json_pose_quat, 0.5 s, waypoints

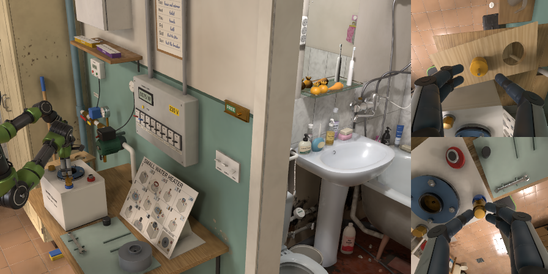R 483 6 270, 0 -1 -100, -52 -86 1, 19, tips 0 -18 145, 12 18 146, -12 18 147. L 649 322 227, 0 0 -100, 92 -40 0, 56, tips 0 37 145, 12 -36 147, -12 -36 146. Base. Camera -407 -1610 1207, 68 62 -40, 67 -74 1
{"right": {"position": [0.483, 0.006, 0.270], "rotation": [0.005, 0.964, -0.267, 0.001], "gripper": 0.019, "thumb": [0.000, -0.018, 0.145], "index": [0.012, 0.018, 0.146], "middle": [-0.012, 0.018, 0.147]}, "left": {"position": [0.649, 0.322, 0.227], "rotation": [0.000, 0.836, 0.548, -0.001], "gripper": 0.056, "thumb": [0.000, 0.037, 0.145], "index": [0.012, -0.036, 0.147], "middle": [-0.012, -0.036, 0.146]}, "base": [0.000, 0.000, 0.000]}

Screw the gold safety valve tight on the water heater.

{"right": {"position": [0.483, 0.007, 0.272], "rotation": [0.000, 0.982, 0.187, 0.001], "gripper": 0.011, "thumb": [0.000, -0.016, 0.145], "index": [0.012, 0.014, 0.147], "middle": [-0.012, 0.014, 0.147]}, "left": {"rotation": [-0.001, 0.838, 0.545, 0.000], "index": [0.012, -0.036, 0.146], "middle": [-0.012, -0.036, 0.147]}, "base": [0.000, -0.001, 0.000]}
